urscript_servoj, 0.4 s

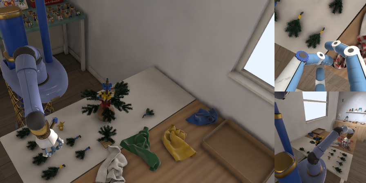R joints 23 49 5 62 5 75 -26, 605 -165 196, -4 18 -98, 100 9 -2, 22, tips 0 19 123, 17 10 147, -17 9 147. Torso joints 521. Base. Camera 1259 -380 1211, -48 55 -68, 66 74 13
servoj([0.4092, 0.8556, 0.0946, 1.0835, 0.0874, 1.3016, -0.4615])
rq_move(215)
set_thumb([0.000, 0.019, 0.123])
set_index([0.017, 0.010, 0.147])
set_middle([-0.017, 0.009, 0.147])
set_torso([0.521])
set_base([0.000, 0.000, 0.0000])

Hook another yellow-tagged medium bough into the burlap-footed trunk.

servoj([0.5833, 0.9878, 0.2941, 1.0867, 0.0667, 1.2019, -1.1751])
rq_move(214)
set_index([0.017, 0.009, 0.147])
set_base([0.000, 0.000, -0.0001])
